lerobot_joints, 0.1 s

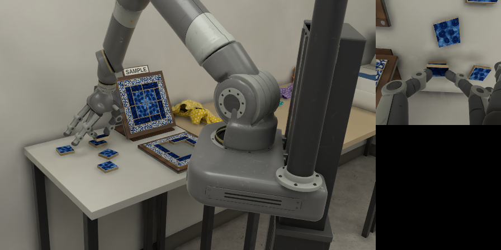R joints 29 47 -13 97 14 29 -114, 559 -396 861, 18 -14 -97, 63 78 0, 26, tips 0 -25 176, 30 116 164, 0 25 178, -30 114 165. Torso joints 793. Base. Camera 52 917 1482, 14 -91 -39, -98 -17 6
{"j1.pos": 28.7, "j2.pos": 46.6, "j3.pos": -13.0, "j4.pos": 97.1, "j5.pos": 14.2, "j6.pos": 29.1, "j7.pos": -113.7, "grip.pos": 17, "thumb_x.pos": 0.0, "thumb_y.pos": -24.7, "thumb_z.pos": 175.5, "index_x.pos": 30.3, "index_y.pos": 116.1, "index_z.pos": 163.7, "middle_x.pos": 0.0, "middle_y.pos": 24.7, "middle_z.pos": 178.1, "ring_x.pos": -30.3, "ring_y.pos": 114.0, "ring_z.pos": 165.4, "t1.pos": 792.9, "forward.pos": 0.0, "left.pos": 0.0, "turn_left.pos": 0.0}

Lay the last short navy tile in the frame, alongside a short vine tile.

{"j1.pos": 33.9, "j2.pos": 42.1, "j3.pos": -10.1, "j4.pos": 106.0, "j5.pos": 15.2, "j6.pos": 23.8, "j7.pos": -116.8, "grip.pos": 7, "thumb_x.pos": 0.0, "thumb_y.pos": -22.7, "thumb_z.pos": 174.8, "index_x.pos": 30.3, "index_y.pos": 113.4, "index_z.pos": 165.8, "middle_x.pos": 0.0, "middle_y.pos": 21.7, "middle_z.pos": 177.5, "ring_x.pos": -30.3, "ring_y.pos": 113.2, "ring_z.pos": 165.8, "t1.pos": 792.9, "forward.pos": 0.0, "left.pos": 0.0, "turn_left.pos": 0.0}
